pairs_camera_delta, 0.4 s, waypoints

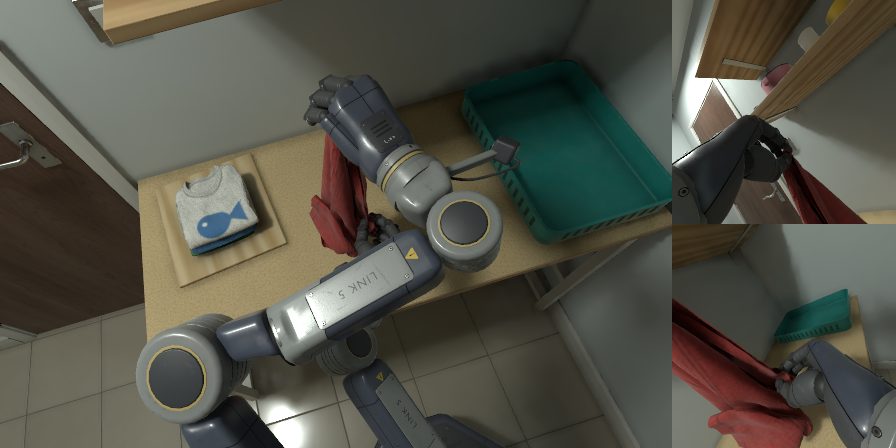R 55 -1 723, -30 -60 74, 94 -33 11, 0, tips 16 45 122, 21 59 126, 4 56 125, -12 52 121, -27 54 109. L 5 -146 523, -40 -27 88, 42 80 44, 0, tips 16 -47 121, 21 -60 126, 4 -57 125, -12 -53 121, -27 -55 109. Base. Camera 1687, -9 -46 -88

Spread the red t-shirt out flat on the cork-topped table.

R: position x=+17 y=+6 z=-6 rotation rx=+1.2 ry=+1.0 rz=-4.9 thumb thumb_x=+1 thumb_y=+17 thumb_z=-8 index index_x=-1 index_y=-16 index_z=-6 middle middle_x=+0 middle_y=-5 middle_z=-2 ring ring_x=+0 ring_y=+0 ring_z=+0 little little_x=+0 little_y=+0 little_z=+0 | L: position x=+10 y=+2 z=+0 rotation rx=+0.1 ry=+1.0 rz=+1.6 grip=+1 thumb thumb_x=+2 thumb_y=-15 thumb_z=-7 index index_x=-2 index_y=+14 index_z=-5 middle middle_x=+0 middle_y=+5 middle_z=-2 ring ring_x=+0 ring_y=+0 ring_z=+0 little little_x=+0 little_y=+0 little_z=+0
